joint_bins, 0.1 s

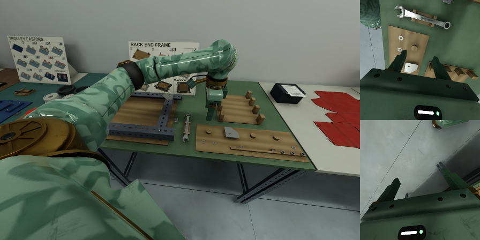R joints 41 122 -22 122 148 -99 47, 342 -457 207, 0 -1 -100, 0 100 -1, 110. L joints 95 43 -73 100 132 -129 48, 534 218 116, 0 1 -100, 81 59 1, 66. Torso joints 219. Base. Head 42 46. Camera 180 54 448, 51 47 -72, 67 -74 0

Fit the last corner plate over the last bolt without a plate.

128 128 128 128 128 128 128 255 130 113 126 113 125 129 128 153 128 128 128 128 128 128
